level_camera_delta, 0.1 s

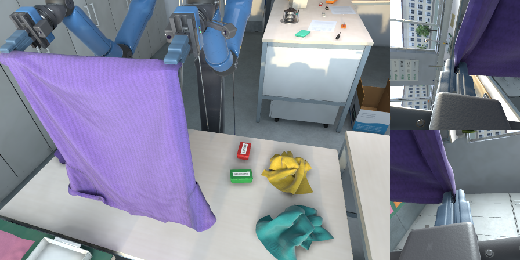R -481 209 619, -30 26 -92, -8 -97 -24, 4. L -61 210 480, -30 26 -92, 8 97 24, 4. Base. Camera 1713, -5 63 78, 100 8 0

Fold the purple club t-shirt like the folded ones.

R501503486499501500502 L503503486499500500502
